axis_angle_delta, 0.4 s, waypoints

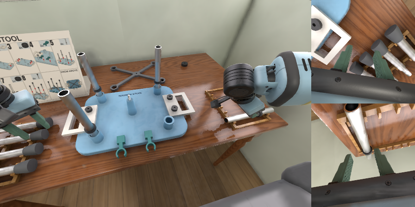R 445 -436 82, -1 -65 -76, 100 -1 0, 46. L 517 298 109, -1 0 -100, -48 88 0, 45. Base. Camera 239 -19 444, 65 -16 -74, -24 -97 0

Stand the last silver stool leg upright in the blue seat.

right position: 0.4 0.0 -5.9; rotation: 0.12 -0.04 0.99 1.0
left position: 0.0 0.0 0.1
base: 0.0 0.0 0.0
